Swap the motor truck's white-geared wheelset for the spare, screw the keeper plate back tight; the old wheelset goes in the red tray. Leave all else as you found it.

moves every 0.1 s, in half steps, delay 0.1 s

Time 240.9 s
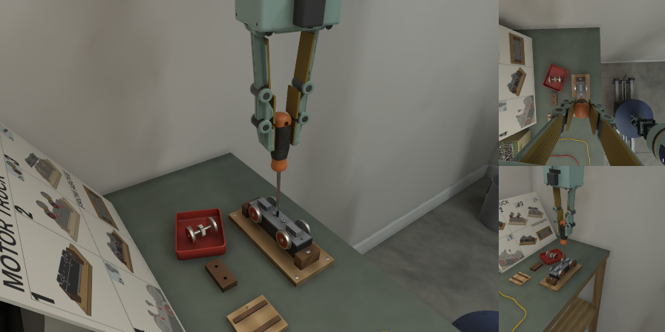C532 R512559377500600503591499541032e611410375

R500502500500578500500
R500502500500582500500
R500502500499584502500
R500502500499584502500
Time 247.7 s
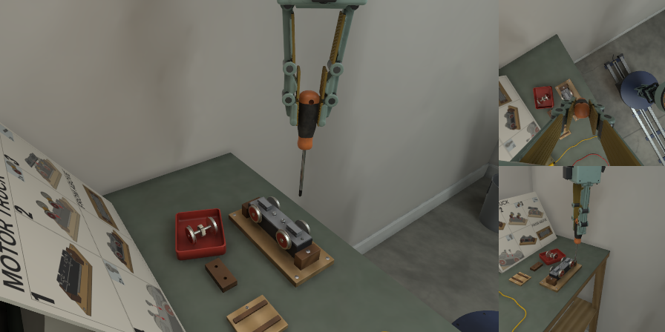C532 R524554387500600500600500501032e622403381

R503500507500418500500
R502498504500420500500
R500500500500420500500
R498500499500420500500
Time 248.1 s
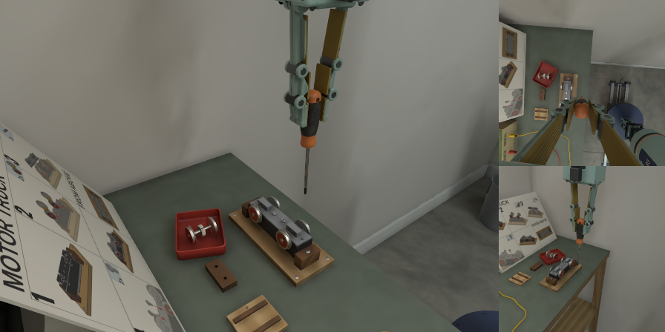C532 R525554389500600500582500558032e623403381

R497500498500420500500
R497498498500430500500
R498498499500458500500
hold
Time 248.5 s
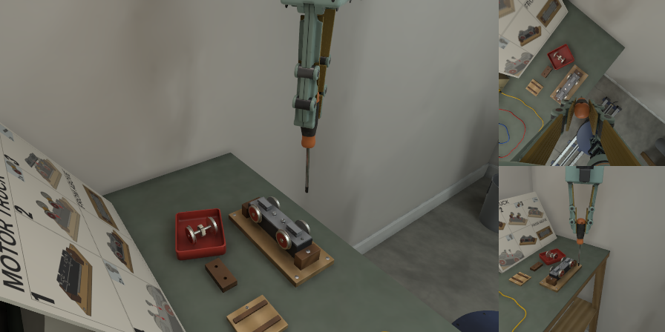C532 R525554388500600500537500593032e622403381

hold
hold
R500500500500500500500
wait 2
R490498490500498500500
R476498478501496503500
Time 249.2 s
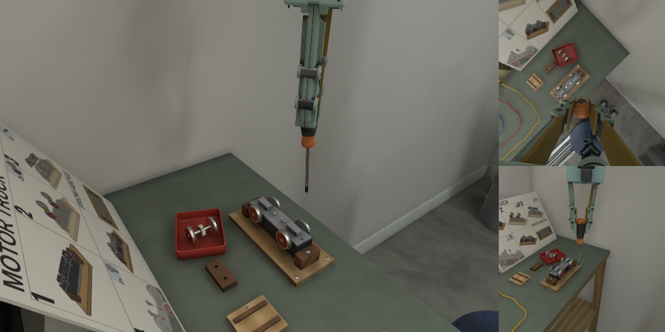C532 R525554388500600500531500595032e622403381

R462498467502494504500
R454498458504494505500
R454500458504494505500
R461506465501494506500
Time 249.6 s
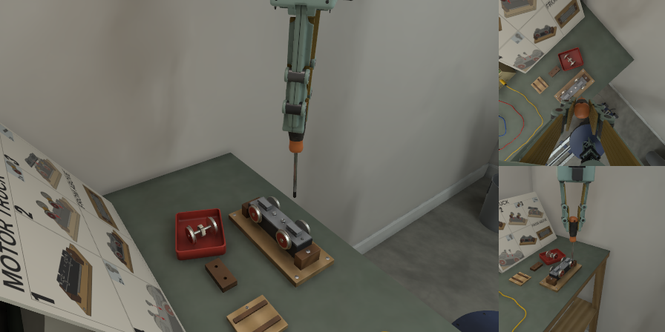C532 R518553382498600502527499596032e619405378

R478514480
R491518492
R498514499
hold
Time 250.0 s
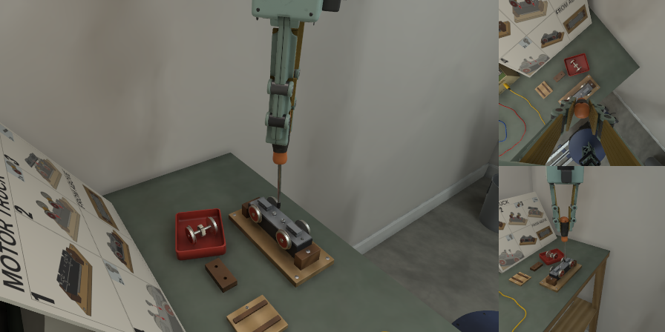C532 R512556377496600502525499597032e614408375

hold
R500498500
hold
R500502500
R498506499
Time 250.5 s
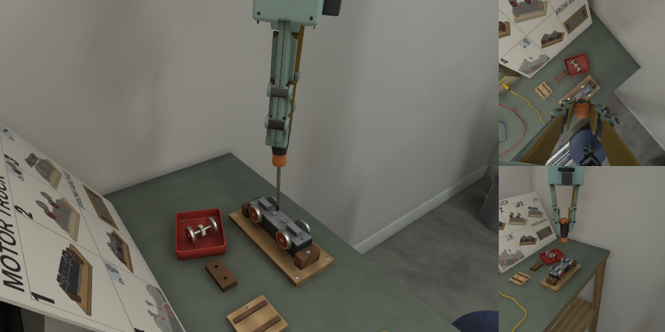C532 R512556377496600502525499597032e614408375

R498508499
R500510500
R502510501
R499508502502506501500
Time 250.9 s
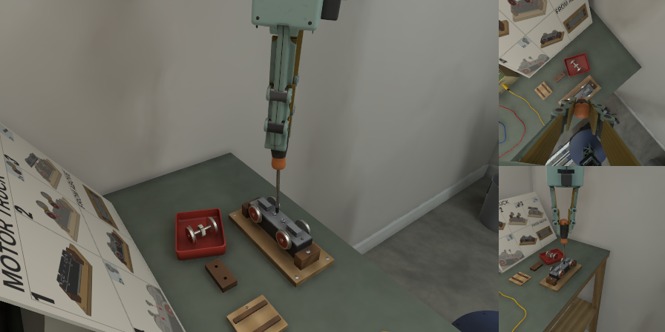C532 R512558377496600502525499597032e614408375

R499504502502532501500
R500500500502562501500
R500500500502576501500
R498500499502578501500
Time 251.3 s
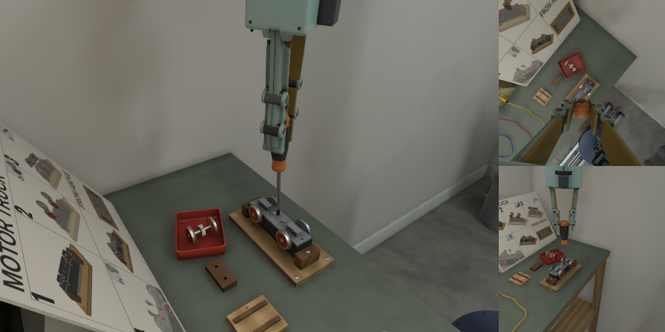C532 R512559377497600503547499588032e612409375

R500500500502578501500
R500500500501580503500
R500500500501582503500
R497500501499580502500
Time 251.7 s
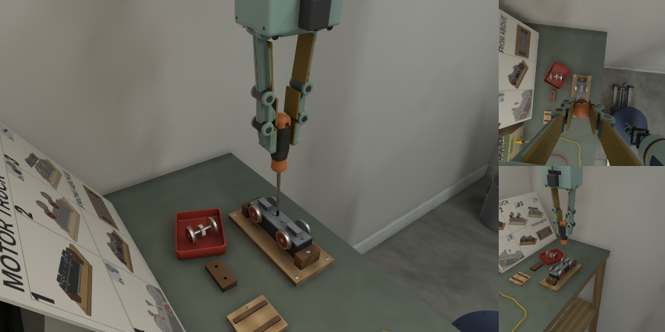C532 R512559377499600505588498547032e611410374

R497500501499580502500
R502500501501582503500
R500500500502582501500
R500500500502582501500
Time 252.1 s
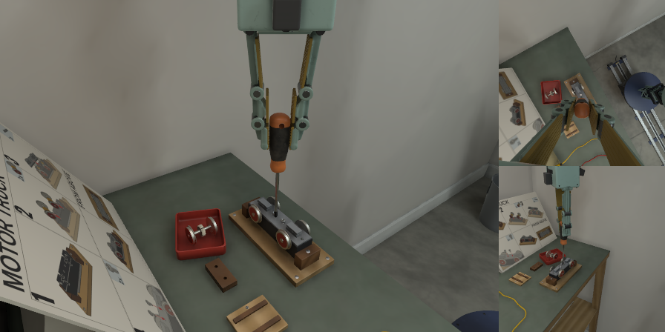C532 R512559377502600504599499488032e610411375

R500500500500584500500
R500500500500584500500
R500502500502584501500
R500500500502586501500
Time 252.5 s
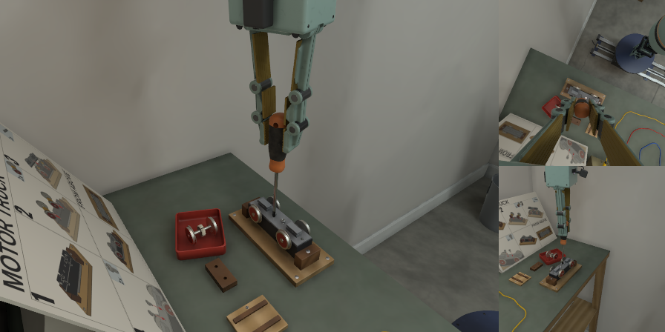C532 R512559377504600503573499432032e608412375

R500500500500586500500
R499500502500584500500
R499500502502584501500
R502500501502584501500
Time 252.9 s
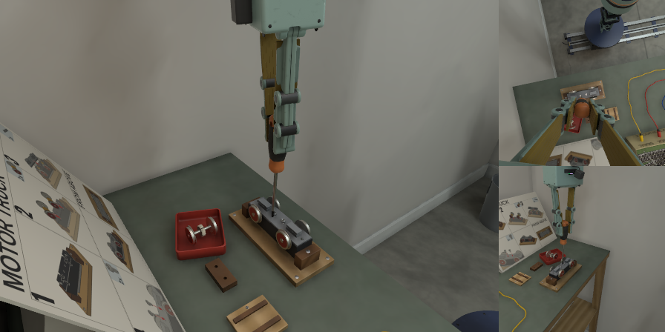C532 R512559377505600499518498402032e608412376

R501500503502584501500
R502500501502584501500
R500500500503586499500
R500500500504584498500
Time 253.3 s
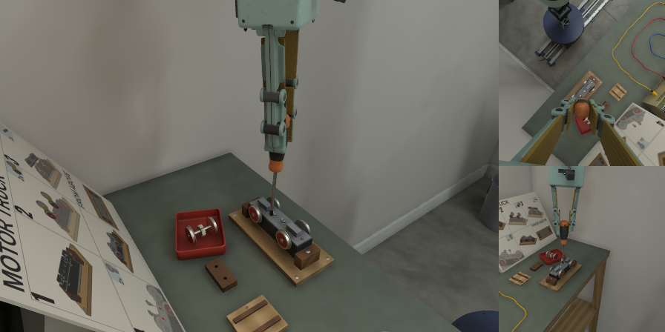C532 R512559377503600496456497410032e609411378

R500500500502584497500
R502500501501582498500
R502500501502582497500
R502500501502582497500
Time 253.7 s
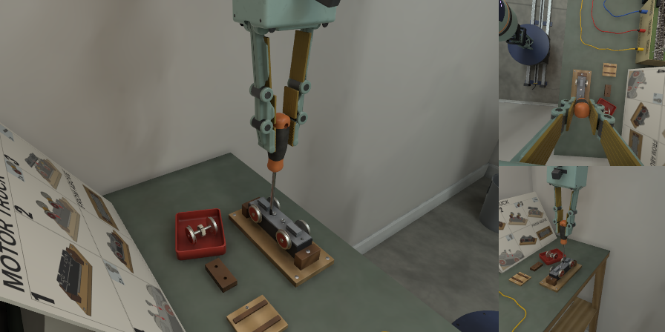C532 R512559377500600495412497453032e611410378

R500500500501580496500
R501500498501580496500
R503502499499580497500
R503502499499578497500
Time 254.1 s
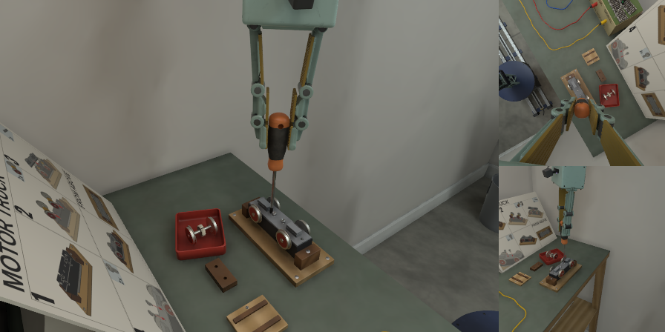C532 R511559377497600496401497512032e612409378

R503502499498578496500
R501502498498578496500
R501502498498578496500
R501502498497578498500
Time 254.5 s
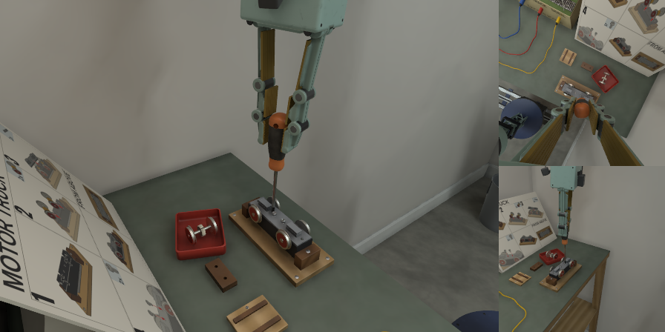C532 R512559377494600499425496566032e614408377

R502502501495578497500
R501502498494570498500
R501502498497540498500
hold
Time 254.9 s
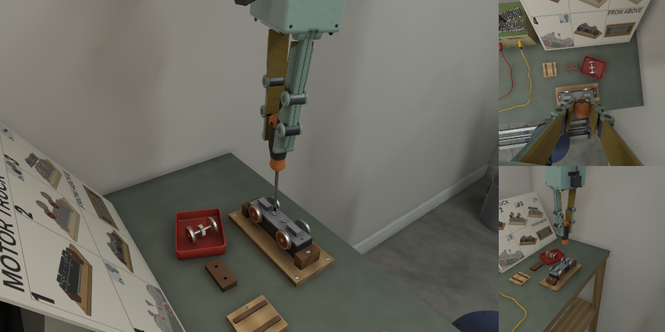C532 R512559377495600501471497596032e614408376

hold
R500502500494500498500
hold
R499502497497500498500
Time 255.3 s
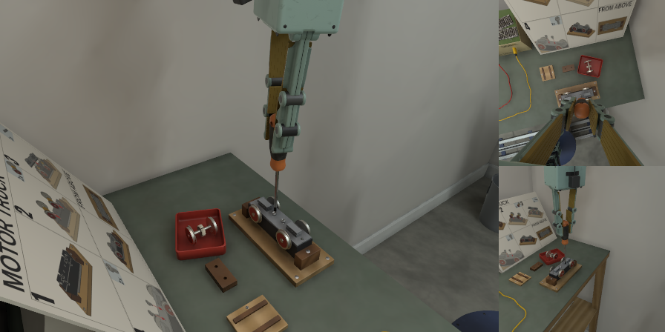C532 R512559377494600502477497597032e614408376

hold
hold
R501498498497500501500
R501496498500494500500
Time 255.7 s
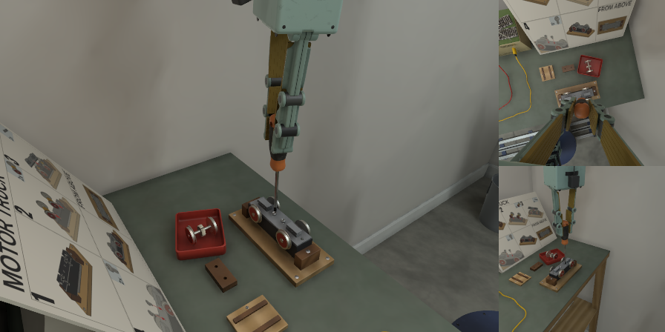C532 R512559377495600502477497597032e614408375

R501496498500468500500
R500498500500440500500
R500498500497426501500
R500498500497424501500
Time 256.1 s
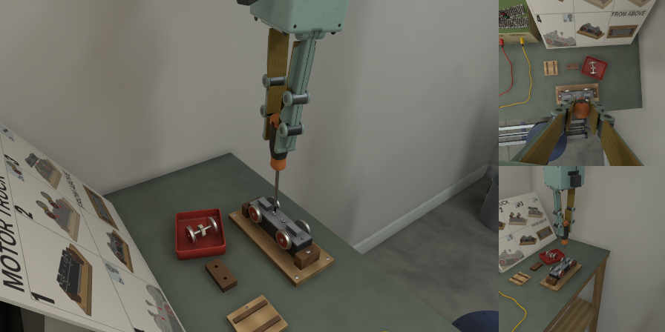C532 R512559377494600502455496589032e614408376

R500500500498426499500
R501500498500426500500
R501500498500424500500
R501500498498422499500
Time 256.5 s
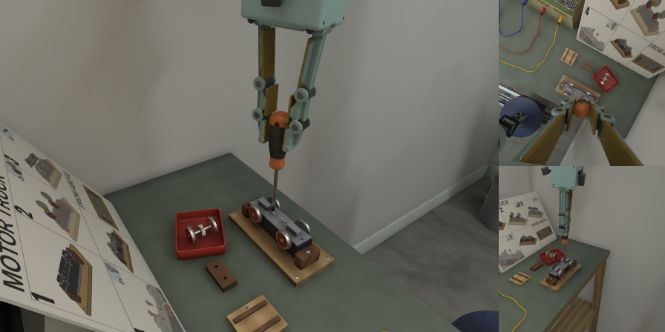C532 R512559377494600498415496552032e614408377

R500500500497422498500
R498500499498422499500
R501500498498422499500
R501500498497422501500
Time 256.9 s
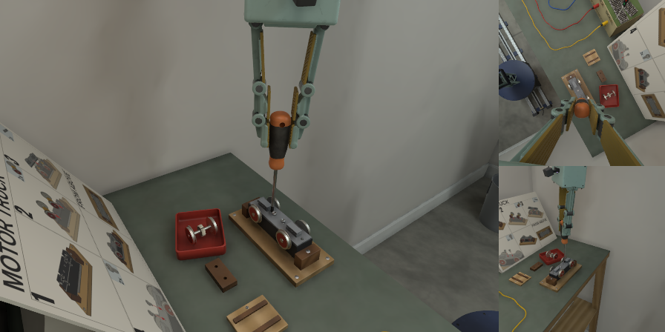C532 R512558377497600495400497496032e613409378

R500502500497420501500
R500500500497420501500
R500500500498418499500
R502500501501418498500
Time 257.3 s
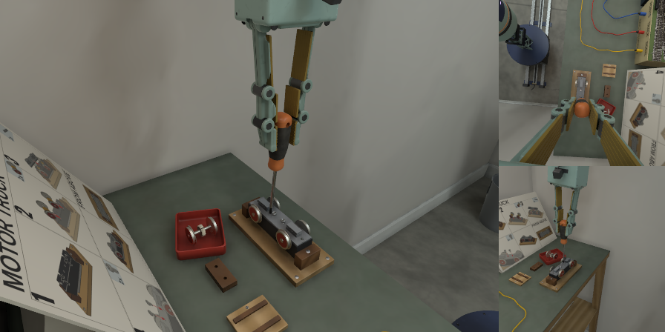C532 R512559377500600494420496440032e611410379

R500500500502416501500
R500500500502416501500
R500500500500416500500
R498500499500416500500
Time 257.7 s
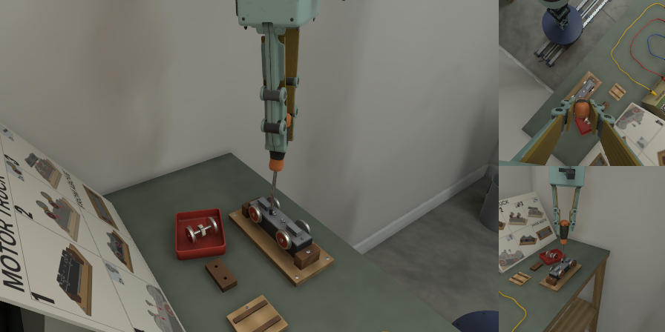C532 R512559377504600495470497405032e609412378

R500500500501414498500
R502498501502412501500
R500500500500412500500
R500498500500414500500
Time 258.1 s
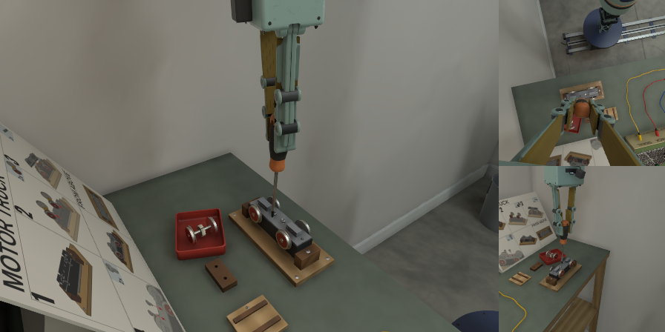C532 R512559377506600499533497406032e608412377

R497500501500414500500
R500500500500412500500
R500500500502412501500
R500500500502416501500
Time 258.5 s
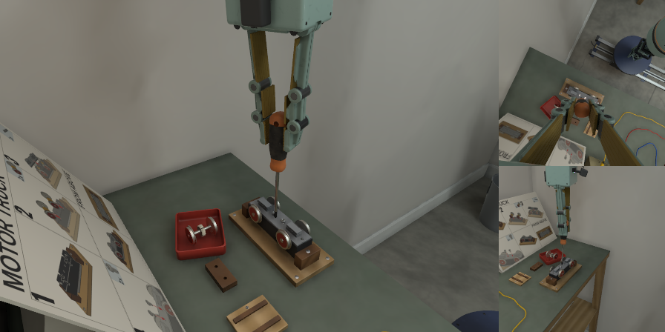C532 R512559377506600502584497446032e608412375

R500498500500416500500
R500500500500416500500
R500500500500416500500
R500500500500422500500
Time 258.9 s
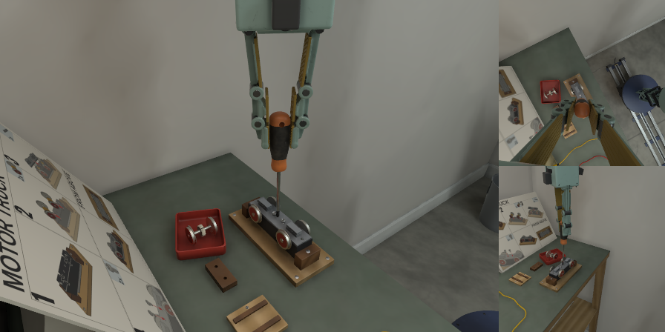C532 R512559377502600506599497514032e610411374

R500504500500452500500
R502508501500488500500
R502506501500532500500
R502506501500568500500
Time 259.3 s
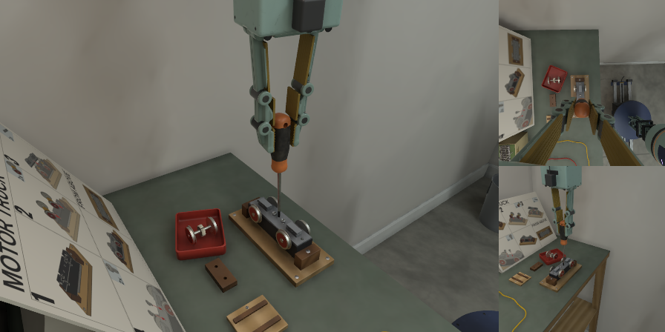C532 R512559377500600506591497541032e611410374

R500506500500584500500
R498506499500586500500
R498506499499586502500
R498506499498588503500
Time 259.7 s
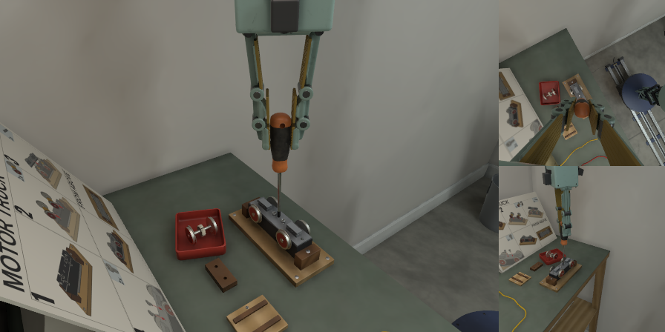C532 R512559377504600506599496488032e608412374

R500506500498588503500
R498506499498590503500
R498506499499590504500
R498506499499590504500
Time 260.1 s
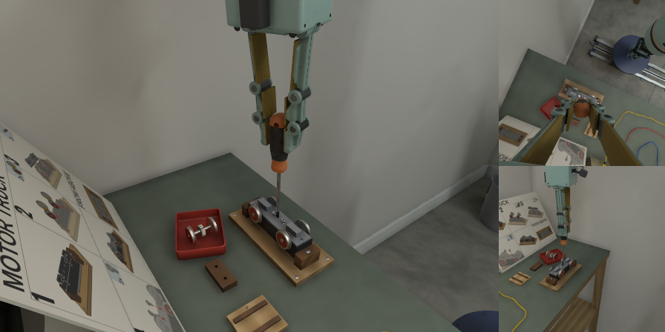C532 R512559377507600501566496425032e607413376

R498506499501590503500
R497506501501590503500
R500506500501590503500
R502506501501588503500
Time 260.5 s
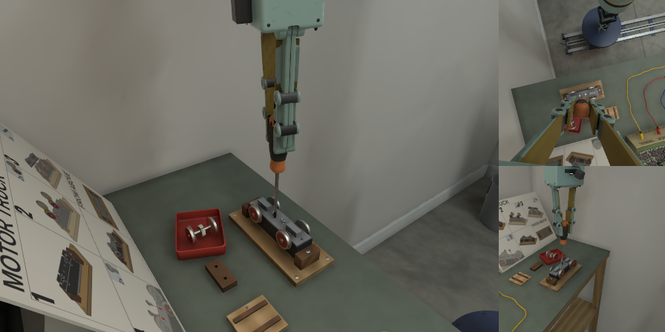C532 R512559377505600498515497401032e608412377

R500506500499586502500
R497506501500586500500
R498506499500586500500
R500506500502586501500
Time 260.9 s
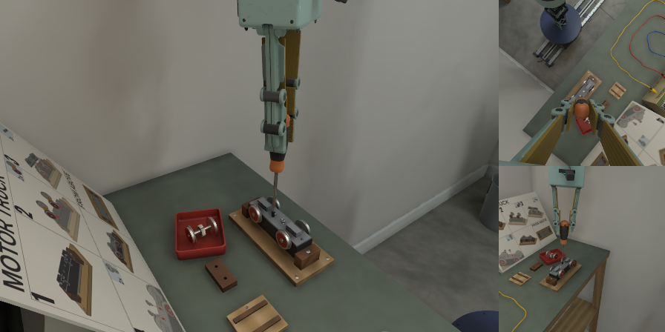C532 R512559377502600495453497412032e609411378

R500506500502584501500
R500506500500584500500
R499506502501584498500
R499506502503582499500
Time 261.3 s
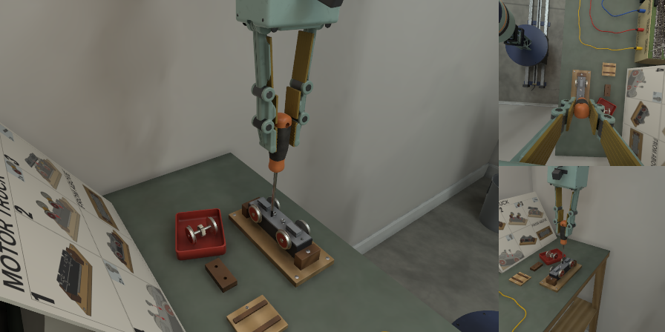C532 R512559377498600494407496463032e612410379

R500506500503580499500
R500506500503580499500
R500506500503580499500
R499506502503580499500
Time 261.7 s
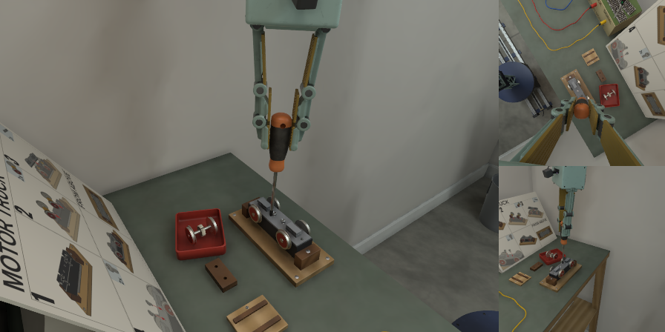C532 R512559377496600496401497513032e613409378

R500506500503580499500
R499506502503578499500
R499506502503578499500
R501506503503578499500
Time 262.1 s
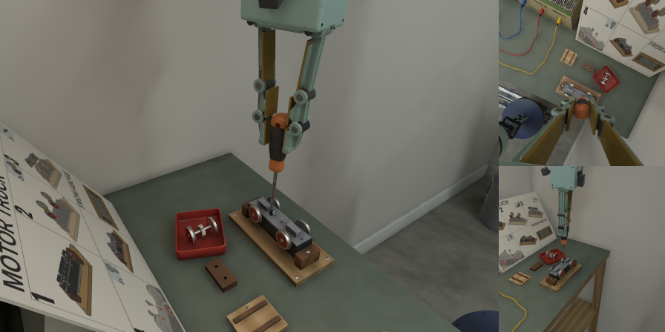C532 R512559377495600498429497570032e614408377

R502506501503576499500
R501506503501572498500
R502506501501546498500
R502506501502518497500
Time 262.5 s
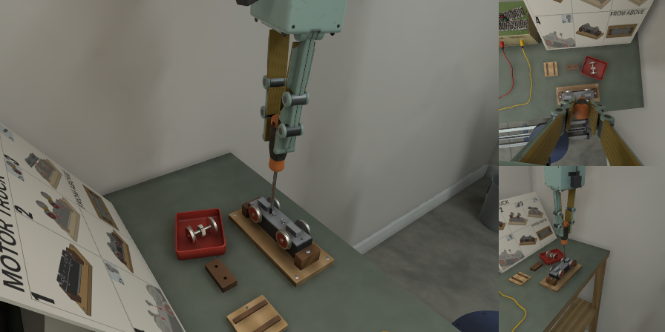C532 R512559377494600501470497595032e614408376

hold
hold
R501502503501502498500
R502496501500496500500
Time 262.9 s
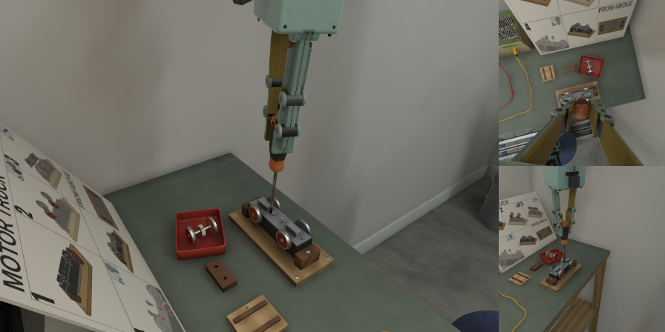C532 R512559377494600502477497597032e614408376

R500496500500470500500
R500496500500440500500
R500500500500426500500
R500498500498426499500
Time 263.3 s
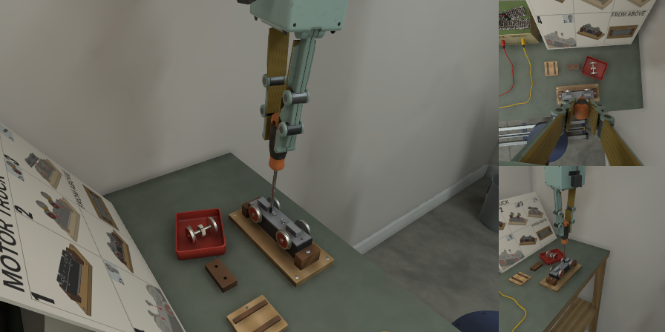C532 R512559377494600501455497589032e614408376

R500498500498426499500
R499500502500424500500
R500500500500424500500
R500500500500424500500
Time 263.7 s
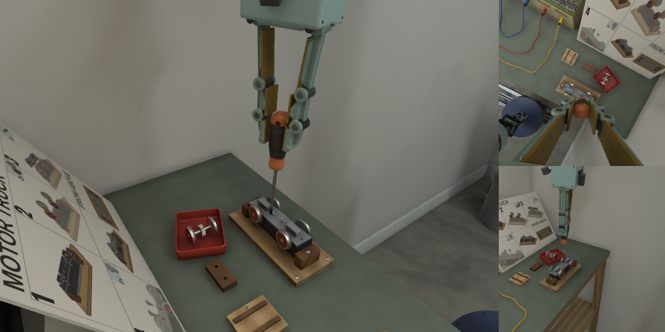C532 R512559377495600497414497552032e614408378

R500500500500422500500
R500500500500422500500
R501500498500422500500
R501500498498422499500
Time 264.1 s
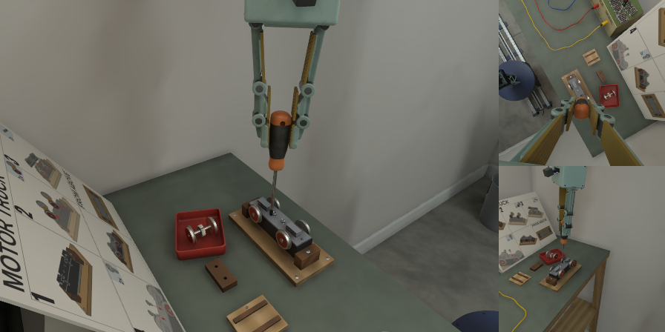C532 R512559377497600495400497496032e613409378

R500500500498420499500
R499500502500418500500
R500500500500418500500
R500500500500418500500
